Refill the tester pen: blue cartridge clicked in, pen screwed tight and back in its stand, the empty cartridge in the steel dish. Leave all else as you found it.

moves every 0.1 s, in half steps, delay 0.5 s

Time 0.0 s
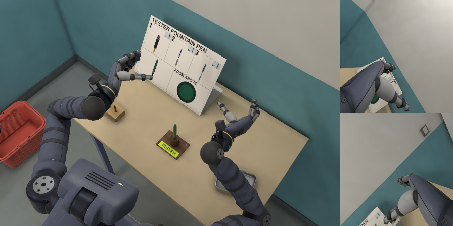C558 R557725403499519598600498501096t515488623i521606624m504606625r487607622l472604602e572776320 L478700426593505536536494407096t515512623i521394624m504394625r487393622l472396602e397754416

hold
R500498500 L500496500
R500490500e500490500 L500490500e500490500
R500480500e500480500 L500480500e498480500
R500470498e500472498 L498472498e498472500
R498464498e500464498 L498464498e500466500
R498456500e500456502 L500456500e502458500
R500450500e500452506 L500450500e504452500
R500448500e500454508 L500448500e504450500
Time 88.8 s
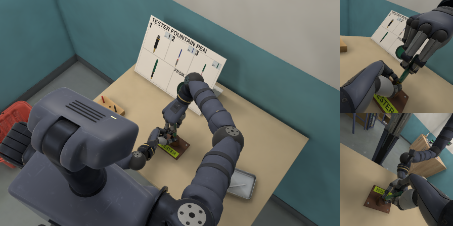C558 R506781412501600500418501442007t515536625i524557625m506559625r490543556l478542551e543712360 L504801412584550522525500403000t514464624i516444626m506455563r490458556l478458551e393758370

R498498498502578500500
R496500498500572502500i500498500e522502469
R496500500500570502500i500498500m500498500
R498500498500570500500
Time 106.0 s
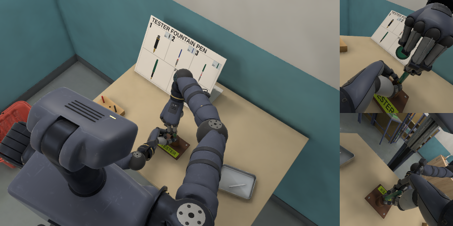C558 R505782412501600500439500421006t514537624i524559625m506557625r491540558l479540553e537712363 L504801412584550522525500403000t515465624i517444626m507455563r490457556l478458550e393758370

R498500498502596502500t503510497i498493498m500497499r500501499 Lt505471487i505531484
R498500498502586502500t503510497e549492451
R498500498502578500500t503509497r499502499e536492460 Lt506466483i508535479
R498500498502574500500m500498499 Lt507463481i509539476
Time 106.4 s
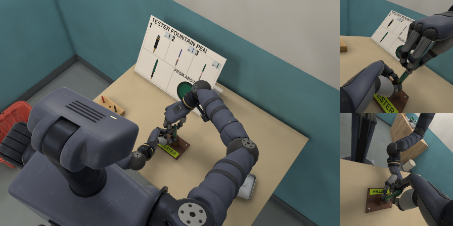C558 R506782412501600499401501490005t514537624i524559625m506557624r490541557l478541551e558716348 L504801412584550522525500403000t515464624i517444626m507455563r490457556l478458550e393758370

R498500498500572500500t503508498i499494498 Lt506465482i508537477
R498500498500574502500e500530474 Lt505472487i506530484m500499499r499499499
R498500500500578500500m500499500 Lt504480492i504523490l500500499
R498500500500582500500t503507498i499496498 Lt505477491i505525488
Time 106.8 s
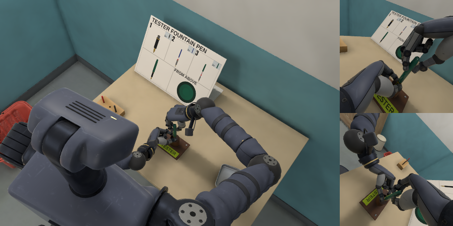C558 R506782412501600500416501554005t514537624i524559625m506557624r490542556l478541551e569715337 L504801412584550522525500403000t515464624i516444626m507455563r490457556l478458550e393758370

R498500502502590500500t503506499i499496499 Lt506473488i506530484l501500500
R498500502500602498500t503505499m500499500r500500501l500500501 Lt506469485i507534481r500500501l501500501
R500500502500608498500r500499502 Lt506466483i508537478
R498500502500608498500t503503499i499497499m500500499l501499502e416550535 Lt506464481i509539476m500501501
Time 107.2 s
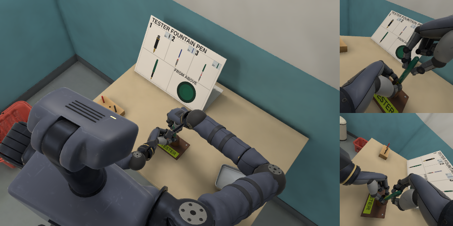C558 R505782412500600499451501587006t514537624i524558625m506557624r490543556l478541551e570718332 L504801412584550522525500403000t515464624i516444626m507455562r490457555l478458550e393758370

R498500500498608498500t502502499m500501500r500499502l501499502
R500500500498608498500i499498499r500499503l501499503
R498500500498592498500r500499503e409520541
R498500498498570498500t502505499i499497499m500499500
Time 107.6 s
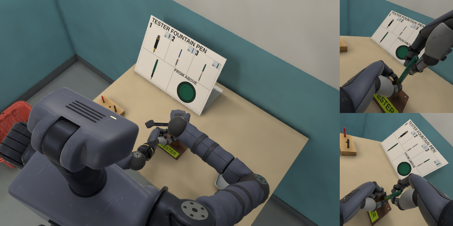C558 R505782412499600500519500598006t515537624i524559626m506557625r490543556l478542551e561731330 L504801412584550522525500403000t515464624i516444626m507454562r489456555l478458550e393758370

R500500498498526498500t501502500i500498500r500500499l500500499
R500500496498478500500t500499500i501500500m500501500 Lt506465482i509538477
R502500498498438500500t500498500i500502500m500502500 Lt505472487i507532483m500499499r500500499
R502502498498410500500t500497500i500503500m500504500e588476469 Lt504479492i505525488
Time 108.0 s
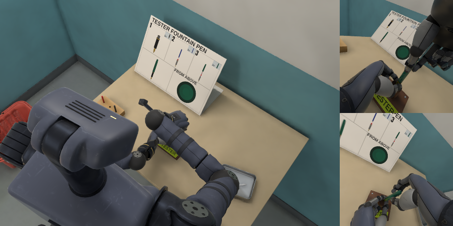C558 R505782412499600501587500549008t515536624i524559625m506558625r490541560l479540555e537742339 L504801412584550522525500403000t515463624i516444626m507455563r490456556l478458551e393758370

R502500498500396500500t500496500i499504500m500504500 Lt503481493i504523490
R500500496500392500500t500497500i500503500 Lt504477491i505527487
R500500496500392500500r500500501l500500501e588446465 Lt504474489i505529486
R500500498500392502500r500499503l501499502 Lt504482494i503521491
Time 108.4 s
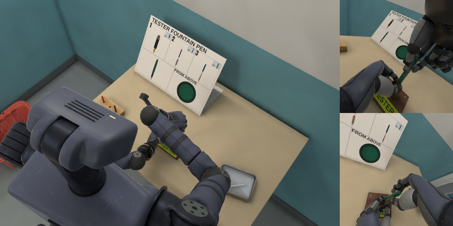C558 R505782412500600500582500557010t515534624i525560626m506559625r490541559l478540554e539742339 L504801412584550522525500403000t515464624i516444626m507455563r490456556l478458551e393758370

R500498500500398502500m500501500r500498503l501498503
R500498500500406502500r500498503l501499503e547426511
R502498500500414502500r500500502 Lt504477491i505525489m500501501
R504498500500424502500i500499500r500500502l500500502 Lt505473489i506528486
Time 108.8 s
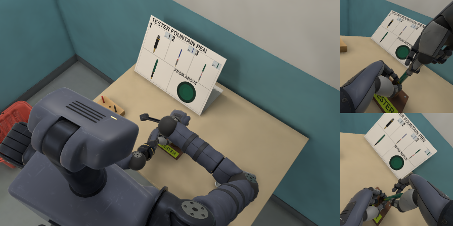C558 R505782412501600500527500596017t515531624i524564626m506562625r490541559l478540554e555736333 L504801412584550522525500403000t515464624i517444626m507454562r490456555l478458551e393758370

R504498500500430502500r500500502 Lt505473488i506529485
R504498502500430502500r500500502
R502498504498428502500l500501501 Lt503481493i504521491m500499499
R498498502498424502500r500501501 Lt504479492i505524489
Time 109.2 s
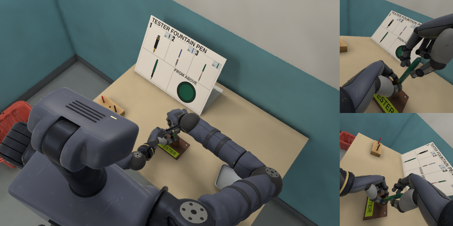C558 R505782412501600500454501589017t515531624i524564626m506563625r490539563l479539557e568722331 L504801412584550522525500403000t515465624i516444626m507454562r490456555l478458551e393758370

R498500500500418502500 Lt504473488i506529485
R500500500500406500500 Lt504478492i505524489
R500500500500396500500 Lt504482494i504520492
R498498502500392500500 Lt504481493i504522491
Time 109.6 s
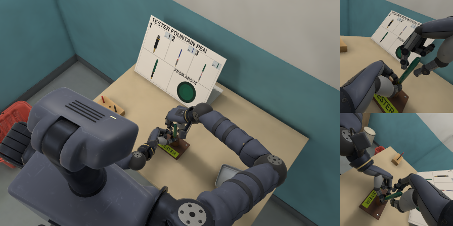C558 R506782412501600500415501552017t515531624i524563626m506563625r490539565l479538559e570712337 L504801412584550522525500403000t515464624i516444626m507455563r490456555l478458551e393758370

R498500502500392500500 Lt504477490i505525488m500501501
R500500502500392498500 Li505526488
R500500500500392498500
R500498500500392498500e403474544
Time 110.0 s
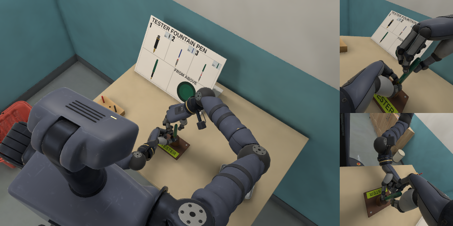C558 R506782412500600500401500489017t515531624i524563626m506563625r490540566l478539559e560715346 L504801412584550522525500403000t515464624i516444626m507454562r490456555l478458551e393758370

R502498500500400496500t500505500i500495500m500496501 Lt503482494i503520491
R504498502502422496500
R502500500502448498500i499498500m500495500
R502500500500474498500t501502499i499497499m500500499 Lt500479492i498525488
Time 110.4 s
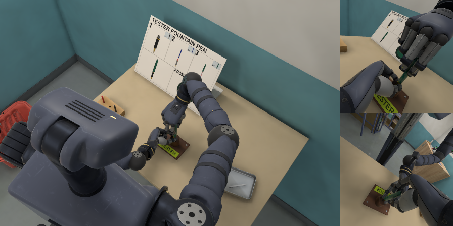C558 R505782412499600500440499420017t515531624i524563626m506563625r490540566l478539559e540712361 L504801412584550522525500403000t515465624i516445626m507455563r490456555l478458551e393758370

Rt500501500m500498500 Lt500475490i498529485
R502502502t500499500m501500500 Lt501472487i500532482
Rt501505499i499495499m500497499r500500499 Lt505468485i505535480
R500500500500508498500t502511497i499494498m500496498r500500497l501500497 Lt506463481i508539476
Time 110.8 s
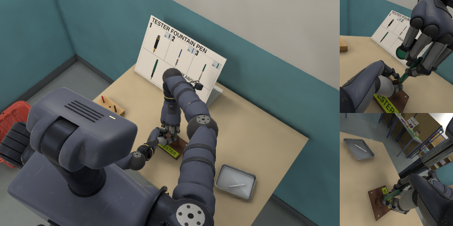C558 R505782412499600500501500400010t515535624i525561626m506560626r490540566l478539559e524708368 L504801412584550522525500403000t519464624i523445626m507455563r490456555l478458551e393758370

R500498498500530498500t502513496i499494498m499495498
R502498498502554500500t502510497m500497499r500500497
R504500500502582500500t503507498r500500497l501500498e553506483
R502500498500600500500t504504499m500501500l500500498
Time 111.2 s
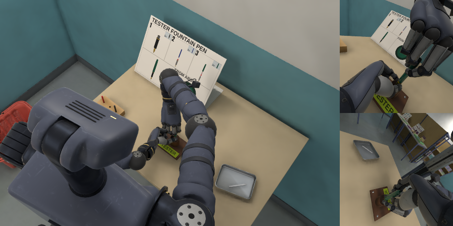C558 R505782412500600500508500400009t514535624i524560626m507558625r490540566l478539559e523708368 L504800412584550522525500403000t516464624i517444626m507455563r490456555l478458551e393758370

R502500498500606502500t504503500i499495499m500502501r500500497l500500498
R502498498500608502500t504502500r500501498l500501498e608520442
R502498498500608500500t503502499i499496499m500502501l500501499
R502498498500608500500t503502499r500501501l500500501
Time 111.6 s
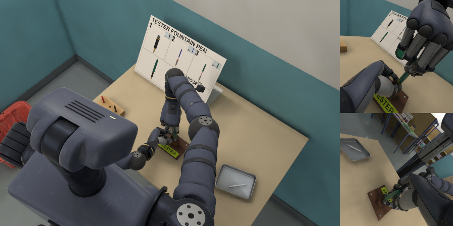C558 R505782412500600500479500402004t513538624i524560626m506554623r490540563l479539557e525709368 L504800412584549522525500403000t515464624i516445626m507455563r490456555l478458551e393758370

R500498498502610502500t502502499i499497499r500500502e593512419 Lt507465482i508537478
R500498496502604502500r500500503l500499502 Lt506472487i506531484m500500499
R498498496502590502500t503504499 Lt506477491i505526488
R498498498502582500500t503506499i500496499r500500501 Lt505479492i504523489
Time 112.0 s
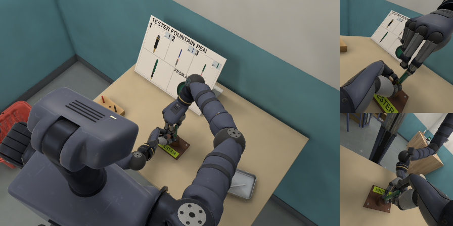C558 R506782412501600500415501447006t514536625i524560626m506555624r490541560l479540554e544713359 L504801412584550522525500403000t515464624i516445626m507455563r490456555l478458551e393758370

R498498498502576500500t503507499m500499500r500500499l501501499 Lt506475490i505527487
R496498498502572502500r500501498e522500469 Lt506471487i506531484
R496498498502570502500t503504499
R496498498502572500500t503502499m500501500 Lt506473488i505528486
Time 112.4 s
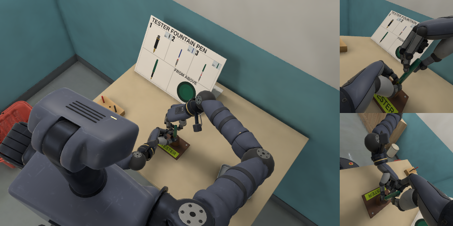C558 R506782412501600499403501523008t514535624i524560626m506556624r490541562l478539556e563715344 L504801412584550522525500403000t515464624i516445626m507455562r490456555l478458551e393758370

R496500498500576500500t502502499r499500501l500500501 Lt505481493i504520491
R496498500500580500500t502501500i499497499 Lt505478491i504524489
R496498500502590498500r500499502l500499502 Lt506473488i506529485
R496498502502602498500r500499502 Lt505476490i505525488
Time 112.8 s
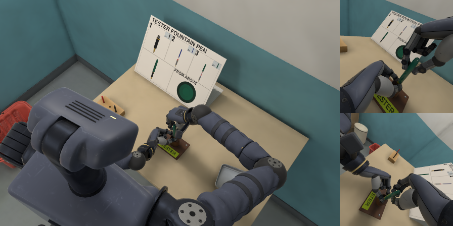C558 R506782412500600499430501572006t514537624i525560626m506556624r490541561l479540555e570714336 L504801412584550522525500403000t515464624i516445626m507455562r490456555l478458551e393758370

R498498502502608498500l500499502 Lt506473488i506529485
R498498502500608498500r500500501e416550537 Lt506470486i507532482m500500501
R498498500500608498500m500501500r500500501 Lt506467484i508536480
R498498500500606498500 Lt507464481i509538477
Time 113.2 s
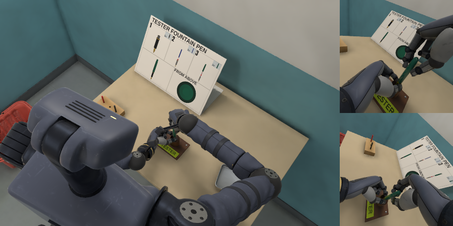C558 R505782412500600499482501598008t514535625i524559626m506557624r490541562l479540556e568723331 L504801412584550522525500403000t515464624i516444626m507455562r490456555l478458551e393758370

R496498500500590498500t502502499e412520539
R496498498498566498500i499499499 Lt506464481i509539476
R498498498498520498500t501500500i500499500
R500500498500472498500t500499500i500501500
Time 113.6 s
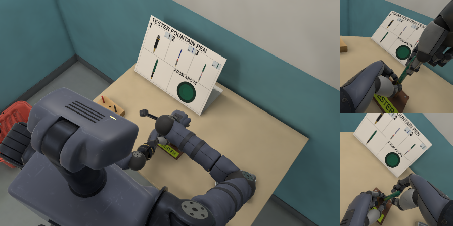C558 R505782412499600500566501575008t514535625i524559626m506557624r490541564l478539558e548738337 L504801412584550522525500403000t516464624i516444626m507455563r490456555l478458551e393758370

R502498500500434500500t500498500i500501500m500502500 Lt506466482i509538477
R502500498500408500500t500497500i500503500m500504500e588474467 Lt506466483
R502500498500396500500t500496500i500504500m500505500 Lt505469486i507534481
R500500496500392500500t500496500i500504500 Lt506466483i509537478
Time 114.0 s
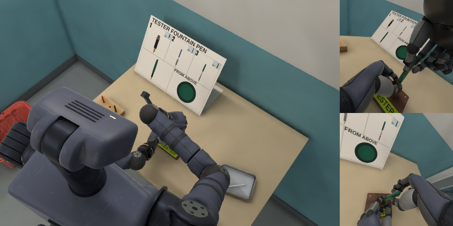C558 R505782412500600500593500538009t514535624i524560626m506558625r490541564l478539558e535741342 L504801412584549522525500403000t516463624i516444626m507455563r490456555l478458551e393758370

R500500496500390502500m500501500r500500501l500500501e586446465 Lt506464481i509539476
R500498498500392502500t501499500i500500499m500500501 Lt506465482i508537477
R502498500500400502500i500499500m500500501r500500501 Lt505473488i506531484m500499499
R500500500500410502500t501501500r500500501l501500501e545426511 Lt504481493i504523490l500500499
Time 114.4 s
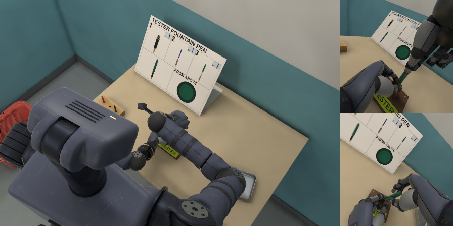C558 R505782412500600500553500585015t514532624i524562626m506561624r490541564l478539558e551736336 L504801412584550522525500403000t515464624i516444626m507455563r490456555l478458551e393758370

R500498500500418502500m500501500 Lt505478491i505525488
R502498500500426502500 Lt504483494i503521491
R504498500500432502500 Ll500500501
R504498502500432502500 Lm500501500
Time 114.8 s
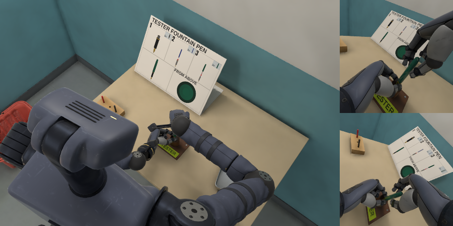C558 R505782412501600499476501597019t514529624i524564625m506563625r490541565l478539559e567724331 L504801412584550522525500403000t515464624i516444626m507455563r490456555l478458551e393758370

R502498502500428502500
R500500502500426502500
R498500500500420500500
R498500500500406500500
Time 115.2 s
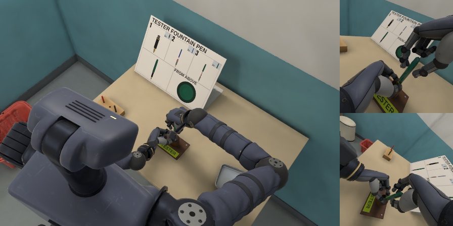C558 R506782412501600500427501569018t515530624i524563626m506564625r490541566l479539560e571712336 L504801412584550522525500403000t516465624i518444626m507454562r490456555l478458550e393758370

R498498502500396500500e426496572
R498498502500394500500
R500500502500392500500
R500500500500392498500e394478570
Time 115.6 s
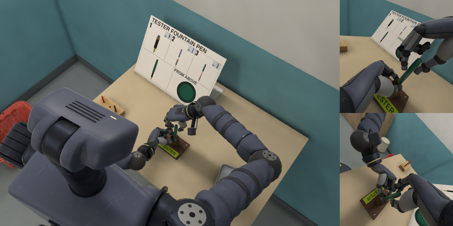C558 R506782412501600500402501519018t515530624i524563626m506564625r490541566l479539560e564713343 L504801412584550522525500403000t516465624i518444626m507455562r490456555l477458551e393758370

R500498500500392498500
R502500500500392496500
R502500500500398496500t500505500i500494500m500495500
R502498502500418496500
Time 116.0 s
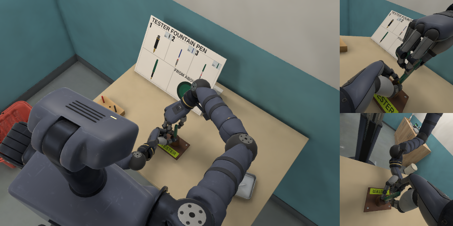C558 R505782412499600500412500452018t515530624i524563626m506564625r490541566l479539560e552713354 L504801412584550522525500403000t516465624i518444626m507455562r490456555l477458551e393758370

R502500502500444498500t500503500i500497500m500498500
R504500500500472498500t501504499i499497499m500499499
Rt501508497i499495498m500498498r500500497l500500498
Rl501500497
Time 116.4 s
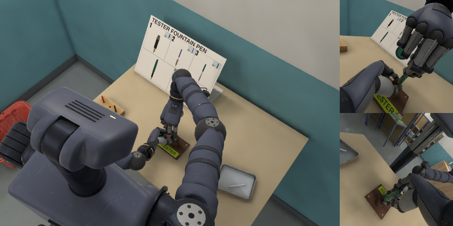C558 R505782412499600500474500404018t515530624i524563626m506564625r490541566l479539560e530709366 L504801412584550522525500403000t516465624i518444626m507455562r490456555l477458551e393758370

R500500500t501508498i499493498m500496499r500500497
R500500500500508498500r500500497l501501497
R500500500500528500500r500500497
R500500500502550500500t502508498i498492498m500499500l500500498
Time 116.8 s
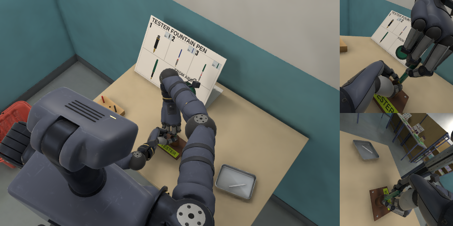C558 R505782412499600500508500400009t515535624i524560626m506559624r490541565l479539559e523708368 L504801412584550522525500403000t517465624i518444626m507455562r490456555l477458551e393758370

R502500498502572500500t502507498i498493498r500500497l500500498
R502500498500590500500t503505499l500500498
R502500498500596502500t503503499i499494498m500501500r500501497l500501498
R502500498500596502500t503502500m500502501r500501499e593520453
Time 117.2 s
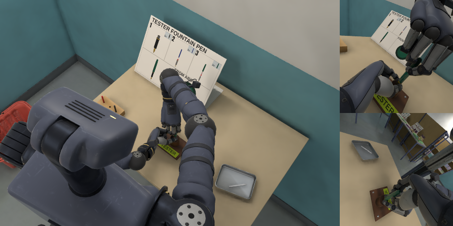C558 R505782412500600500503500400006t514537624i524559626m506555623r490541562l479540556e522708368 L504801412584550522525500403000t517465624i518444626m507455562r490456555l477458551e393758370

R502500498500596500500t503502500i499496499l500501500
R500500498500596500500t503502500r500500502l500500502
R500500498502598502500m500501501r500500503e588516427
R500500498502598502500t503502500r500500503l500499503 Lt505482494m500500501
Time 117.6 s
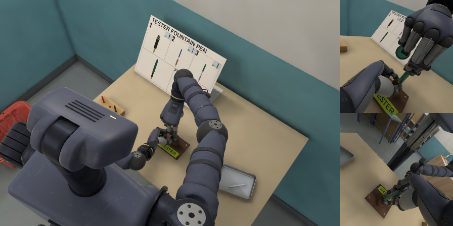C558 R505782412500600500440500420005t513537624i524559626m506555624r490541558l479540553e536712363 L504801412584550522525500403000t516465624i518444626m507455562r490456555l477458551e393758370

R500500498502596502500m500501500r500500503
R498500498502590500500t503502499i500498499l501499502 Li502522490
R498500498502574500500t502502499r500500502l501500502 Lt505478491i503526488
R498500498502554502500t501501500l500500501 Lt505474489i504529485
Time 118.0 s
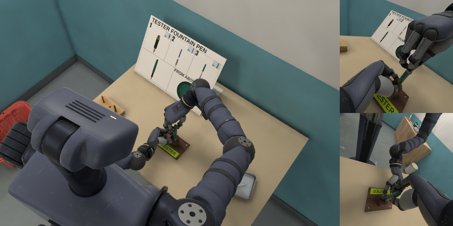C558 R506782412501600499404501471007t513535624i524558626m506557624r490541559l478541553e551715354 L504801412584550522525500403000t516464624i518444626m507455562r490456555l477458551e393758370

R498500498500528502500t499500500i500501500m500499500r500500499l499500499 Lt506470486i507532483
Rt499499500i500502500m500500499 Lt507467483i508535480
Rt500498500i500503501m500502500l500500499 Lt507464481i509538477
R500500500t500497500i500504501m500503500 Lt507464481
